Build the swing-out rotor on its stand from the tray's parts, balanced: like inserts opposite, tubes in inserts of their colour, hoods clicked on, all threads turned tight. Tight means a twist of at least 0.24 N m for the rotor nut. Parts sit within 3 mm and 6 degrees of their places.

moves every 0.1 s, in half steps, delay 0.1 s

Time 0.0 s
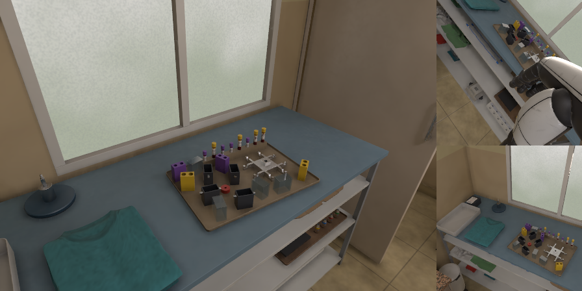C532 R681608362499600500413500549136t521485675i530648677m506649678r482650673l460647646e782591290

hold
R502500499 B501500500
B505502500
B511503500
B517505500
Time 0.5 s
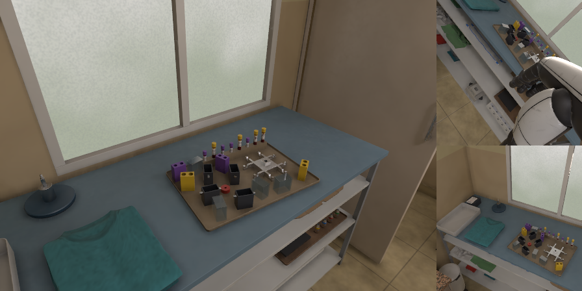C532 R679608363499600500413499549136t521484675i530648677m506649678r482650673l460647646e780591291

R499500502 B522507500
B527508500
B533509500
B537511500
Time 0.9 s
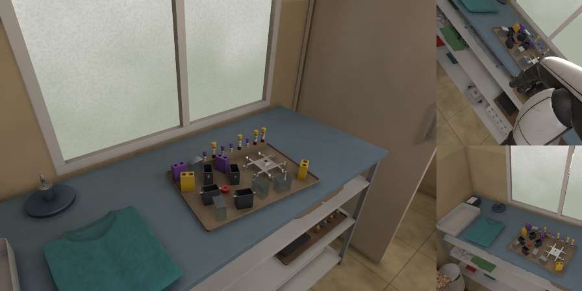C532 R669608365499600500413499549136t521484675i530648677m506649678r482650673l460647646e772591293

B542513500
B546514499
B549515499
B554516500
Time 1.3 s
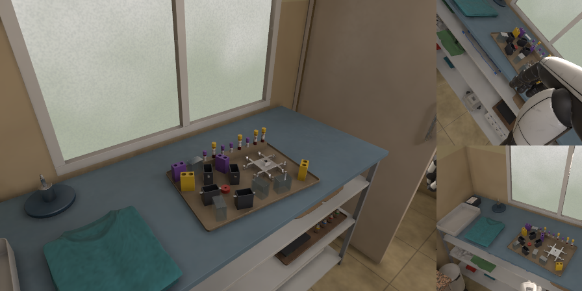C532 R650608370499600500413500550136t521484675i530648677m506649678r482650673l460647646e754591297

B558517500
B561518500
B563519500
B566520500
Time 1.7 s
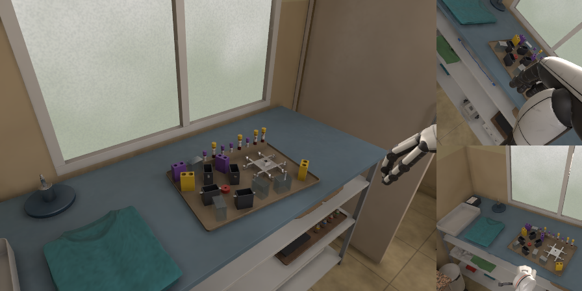C532 R621608376499600500413500549136t521484675i530648677m506649678r482650673l460647646e722591304

B568520499
B569520499
B570521500
B570521500
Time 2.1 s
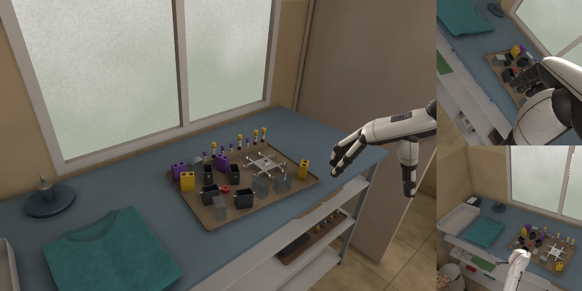C532 R591608384500600500413500550136t521484675i530648677m506649678r482650673l460647646e691591311

B572522500
B572521500
B570521500
B570521499
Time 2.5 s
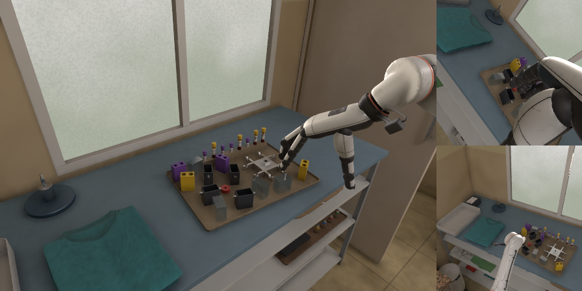C532 R559608391500600500413500550136t521484675i530648677m506649678r482650673l460647646e660591319

B568520499
B567520500
B564519500
B563519500
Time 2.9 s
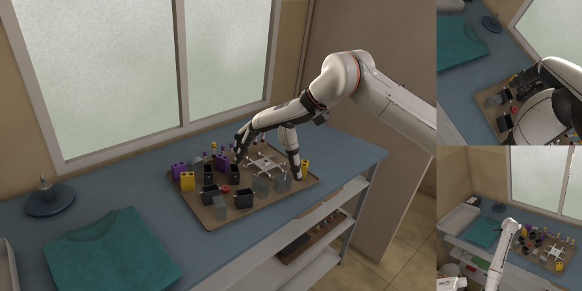C532 R533608397500600500413500550136t521484675i530648677m506649678r482650673l460647646e638591324

B559518500
B555516500
B552515499
B547514499
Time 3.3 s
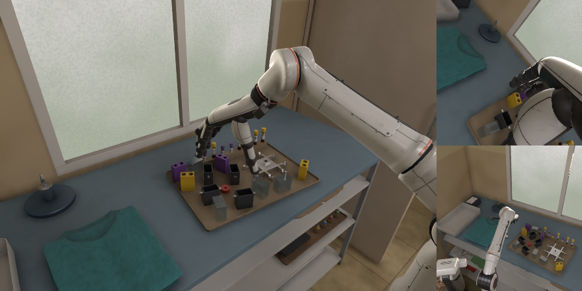C532 R508608403500600500413500550136t521484675i530648677m506649678r482650673l460647646e611591330

B543513500
B538512500
B534510500
B530509500
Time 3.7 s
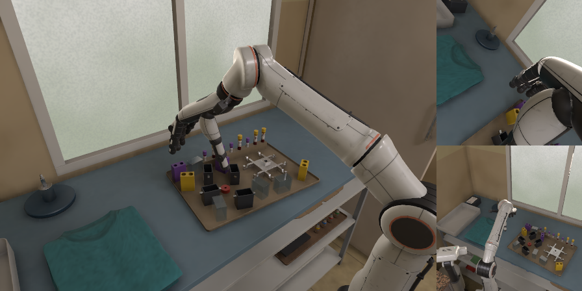C532 R489608408500600500413500550136t521484675i530648677m506649678r482650673l460647646e592591335

B524507500
B519506500
B513504500
B508502500
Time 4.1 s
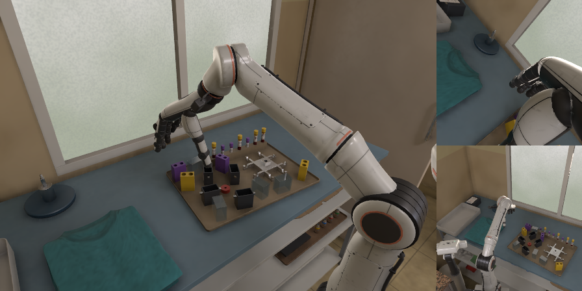C532 R479608410500600500413500550136t521484675i530648677m506649678r482650673l460647646e581591337

hold
hold
hold
hold
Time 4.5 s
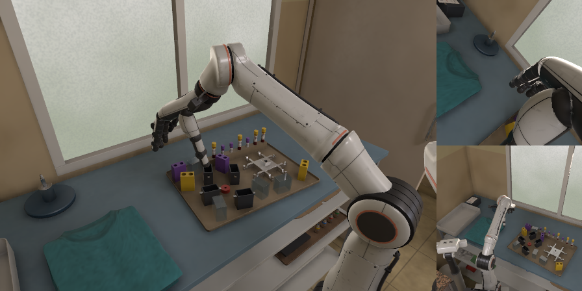C532 R478608410500600500413500550136t521484675i530648677m506649678r482650673l460647646e579591338

hold
R502496499
R502488499e500490500
R500478500e500478500
R500468500e500466500
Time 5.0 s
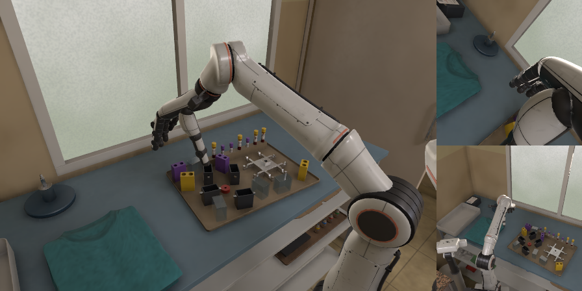C532 R478606410500600500413500550136t521484675i530648677m506649678r482650673l460647646e579590338

R502462499e500460500
R502452499e498458501
R502446501e497458503
R501450502e497460503
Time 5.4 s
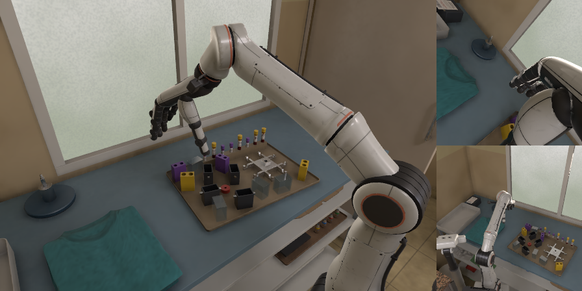C532 R478597410500600500413500550136t521484675i530648677m506649678r482650673l460647646e579582338

R500456500e499458502
R500460500e500458500
R502458499e500458500
R502458499e502458499
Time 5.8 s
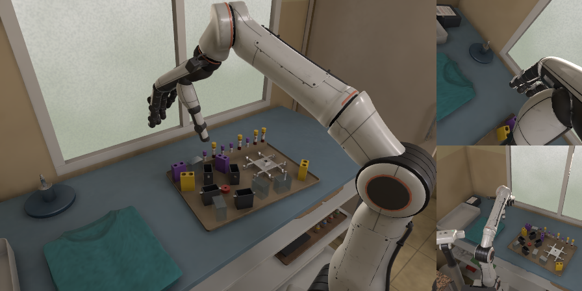C532 R478586410500600500413500550136t521484675i530648677m506649678r482650673l460647646e578571338

R502458499e500458500
R502460499e500460500
R500458500e500460500
R500460500e500458500
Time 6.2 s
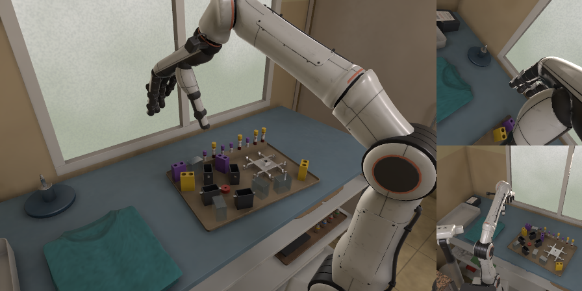C532 R478578410500600500413500550136t521484675i530648677m506649678r482650673l460647646e578564338

R502458499e500458500
R502460499e500460500
R502458501e500460500
R502458501e500460500
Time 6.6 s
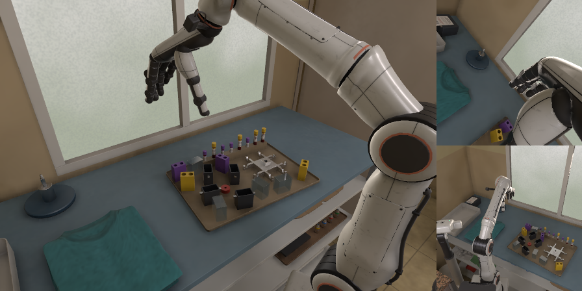C532 R478570410500600500413500550136t521484675i530648677m506649678r482650673l460647646e578556338

R502458499e500458500
R500460500e500458500
R500460500e500458500
R502456499e500458500
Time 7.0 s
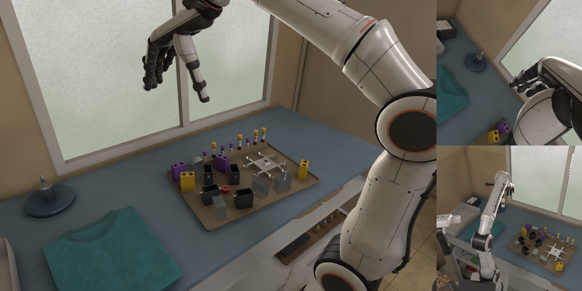C532 R478560410500600500413500550136t521484675i530648677m506649678r482650673l460647646e578544338

R502458499e500460500
R502458499e500460500
R502464499e502460499
R502470499e505460496
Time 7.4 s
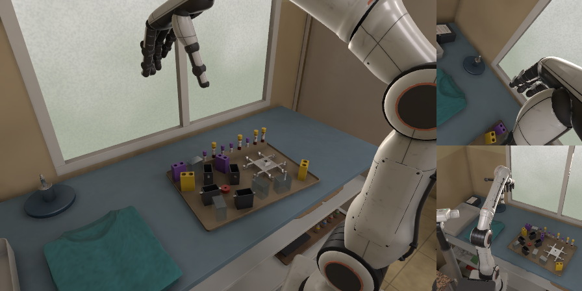C532 R478551410500600500413500550136t521484675i530648677m506649678r482650673l460647646e578536338

R501480502e505468496
R501490502
hold
hold
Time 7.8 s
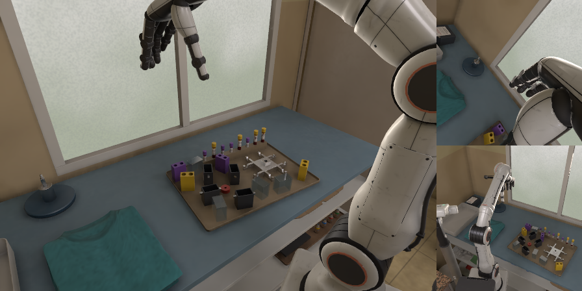C532 R478549410500600500413500550136t521484675i530648677m506649678r482650673l460647646e579531338

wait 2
R502498499
E486507
E459521
E425539
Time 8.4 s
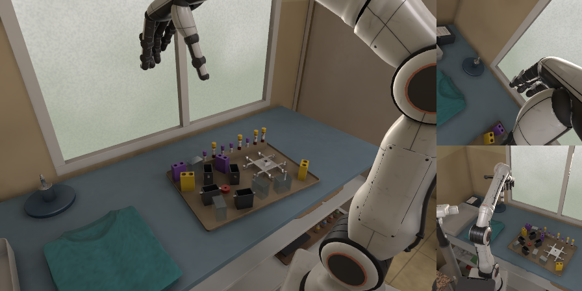C532 R478549410500600500413500550136t521484675i530648677m506649678r482650673l460647646e579532338

E396555
E380563
E383561
E404550
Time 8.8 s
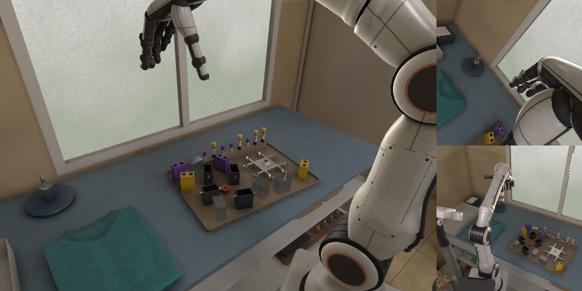C532 R478548410500600500413500550136t521484675i530648677m506649678r482650673l460647646e579532338

E439532
hold
hold
hold
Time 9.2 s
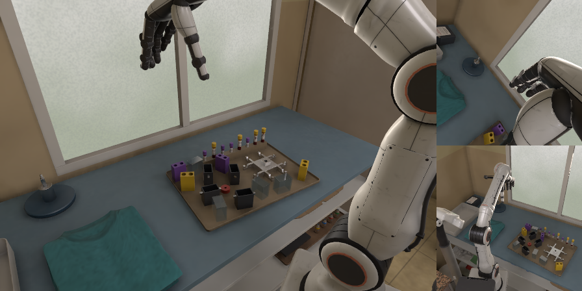C532 R478548410500600500413500550136t521484675i530648677m506649678r482650673l460647646e579532338

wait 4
Rr500499500
Ri502500500m501500500r500474501l501492504
Ri503500500m502500500r501432485l504456509
Ri503500500m503500500r503412443l509416484
